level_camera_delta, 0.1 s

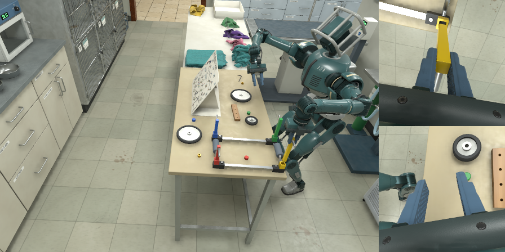R 467 868 1417, 15 75 -65, -97 0 -23, 38. L 513 842 879, 0 100 0, 100 0 -5, 15. Base. Camera 1882, 2 66 75, 100 -4 0

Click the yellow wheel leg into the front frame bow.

R500500500 L500504500500500500485
